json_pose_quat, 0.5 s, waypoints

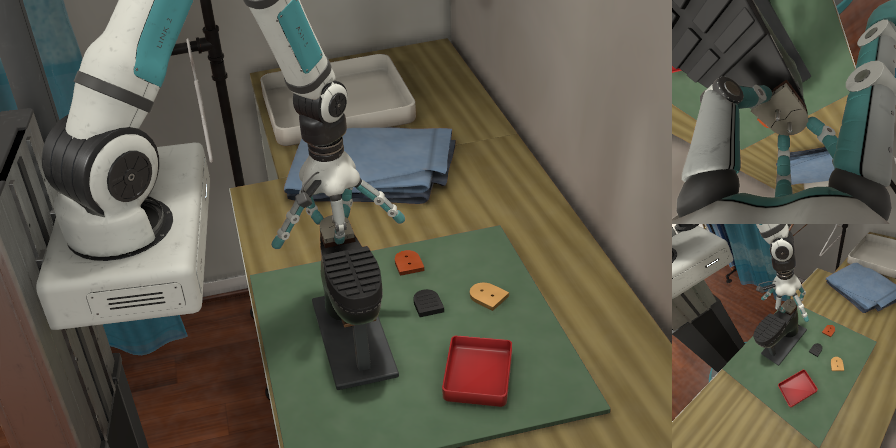R 354 288 1030, 0 0 -100, -13 99 0, 61, tips 0 -37 146, 108 -35 133, 23 31 146, -24 32 146, -110 -35 131. Base. Camera 346 -1036 1988, 1 81 -59, 99 -8 -9
{"arm": {"position": [0.354, 0.288, 1.030], "rotation": [0.001, 0.067, -0.998, 0.000], "gripper": 0.061, "thumb": [0.000, -0.037, 0.146], "index": [0.108, -0.035, 0.133], "middle": [0.023, 0.031, 0.146], "ring": [-0.024, 0.032, 0.146], "little": [-0.110, -0.035, 0.131]}, "base": [0.000, 0.000, 0.000]}

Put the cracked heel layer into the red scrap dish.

{"arm": {"position": [0.354, 0.288, 1.045], "gripper": 0.046, "thumb": [0.000, -0.025, 0.141], "index": [0.100, -0.033, 0.140], "middle": [0.015, 0.021, 0.143], "ring": [-0.016, 0.021, 0.143], "little": [-0.099, -0.032, 0.140]}}
